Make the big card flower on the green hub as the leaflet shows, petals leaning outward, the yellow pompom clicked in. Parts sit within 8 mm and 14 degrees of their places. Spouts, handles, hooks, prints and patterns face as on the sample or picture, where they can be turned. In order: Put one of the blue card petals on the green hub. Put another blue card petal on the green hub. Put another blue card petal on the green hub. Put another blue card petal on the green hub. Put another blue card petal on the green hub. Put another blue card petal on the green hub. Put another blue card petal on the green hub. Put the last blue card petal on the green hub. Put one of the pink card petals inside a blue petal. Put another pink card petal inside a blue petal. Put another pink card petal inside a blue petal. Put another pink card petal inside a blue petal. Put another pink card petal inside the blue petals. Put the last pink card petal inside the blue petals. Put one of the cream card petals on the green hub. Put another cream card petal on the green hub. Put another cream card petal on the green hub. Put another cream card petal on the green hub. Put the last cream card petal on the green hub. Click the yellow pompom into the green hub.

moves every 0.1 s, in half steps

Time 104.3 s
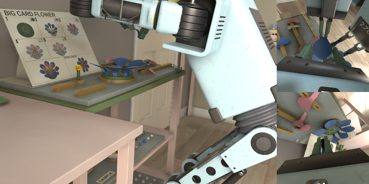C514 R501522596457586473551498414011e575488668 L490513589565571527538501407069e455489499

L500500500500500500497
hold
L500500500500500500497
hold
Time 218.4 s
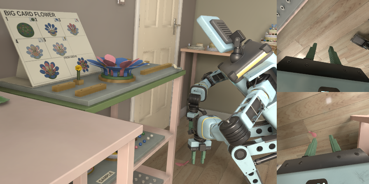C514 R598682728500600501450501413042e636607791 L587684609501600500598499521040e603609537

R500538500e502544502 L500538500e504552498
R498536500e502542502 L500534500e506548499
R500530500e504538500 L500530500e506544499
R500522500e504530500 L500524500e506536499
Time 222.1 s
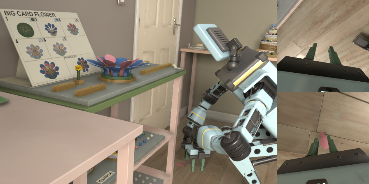C514 R602758770501600498500498400030e639635781 L587694609501600500598499521040e605623536

R498536500
R502534502502500500500
R500530502
R500524500
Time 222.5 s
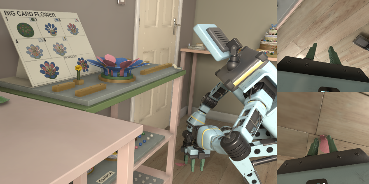C514 R602765770501600499500499400030e637641774 L587694609501600500598499521040e605623536

R500518500
R500512500
R500506500
hold
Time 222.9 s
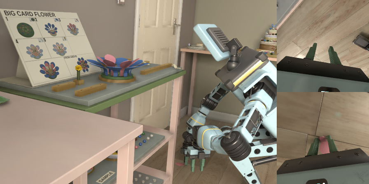C514 R602767770501600499500499400030e636643772 L587694609501600500598499521040e605623536

hold
R500500500500500500497
R500500500500500500497
R500500500500500500497
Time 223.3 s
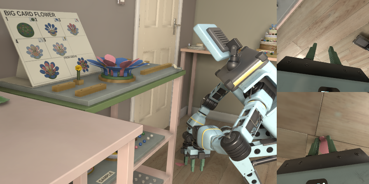C514 R602767770501600499500499400024e636643772 L587694609501600500598499521040e605623536

hold
R500500500500500500497
hold
R500500500500500500497
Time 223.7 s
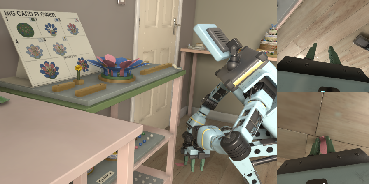C514 R602767770501600499500499400018e636643772 L587694609501600500598499521040e605623536

hold
R500500500500500500497
hold
R500500500500500500497
hold
R500500500500500500497
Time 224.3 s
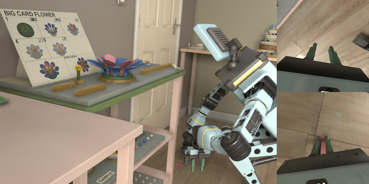C514 R602767770501600499500499400015e636643772 L587694609501600500598499521040e605623536

R500494500500500500497
R500486500500500500497
R500476500500500500497
R500472500500500500497
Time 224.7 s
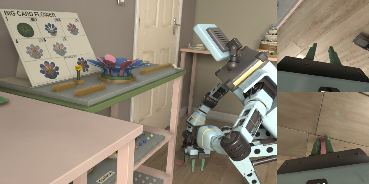C514 R602763770501600499500499400015e637641775 L587694609501600500598499521040e605623536

R500470500500500500497
R500472500500500500497
R500474502500500500497
R500480500500500500497
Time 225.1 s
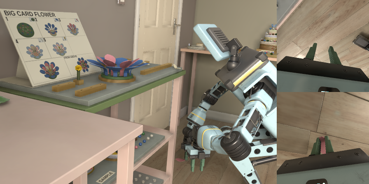C514 R602757770500600500500500400015e639636780 L587694609501600500598499521040e605623536

R500490500500500500497
R500496500500500500497
R500500500500500500497
R500500500500500500497
R500500498500500500497
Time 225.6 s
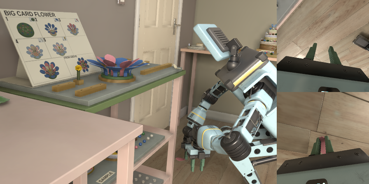C514 R602756770500600500500500400015e639635781 L587694609501600500598499521040e605623536

hold
hold
R499484492500504500500 L500498502
R498468484500510500500 L498496504500498502500
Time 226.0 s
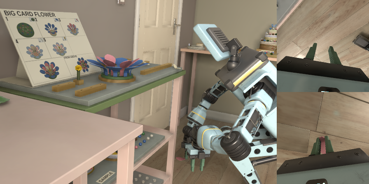C514 R602754769500600500498500400015e640634782 L587693610501600500598499521040e605623536

R497454474500514500500
R495444465500518500500
R495434455500522500500
R493428447500522500500
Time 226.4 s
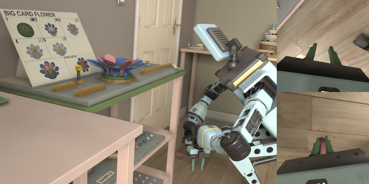C514 R601741760500600500484500401015e642628787 L587693610500600500598500522040e605623536

R492426439500524500500
R490426437500526500500e497480512
R492426437500528498500e493482509
R493426435500528498500
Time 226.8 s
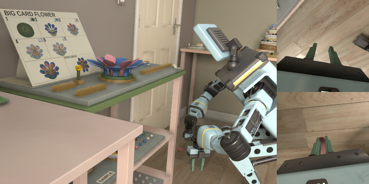C514 R599724747500600501464501407015e642623790 L587693610500600500598500522040e605623536

R493426433500528500500
R491428433500528500500
R491432435500528500500
R492436437500526500500
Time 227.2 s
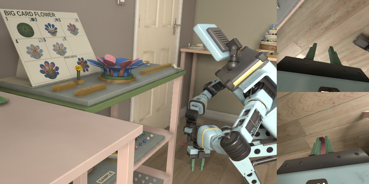C514 R597711734499600501448500415015e640624789 L587693610500600500598500522040e605623536

R494440443500524500500
R493444449500522500500
R495452453500520500500
R494458459500518500500
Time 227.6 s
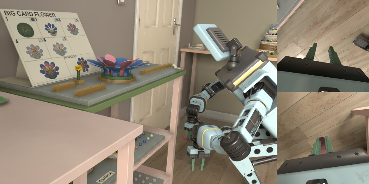C514 R596697721499600501432500426015e636626786 L587693610500600500598500522040e605623536

R495466467500516498500
R496474476500514500500
R499486486500508500500
hold
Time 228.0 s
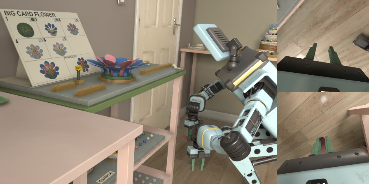C514 R595692717499600501427500432015e632628783 L587693610500600500598500522040e605623536

hold
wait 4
R498500502
hold
hold
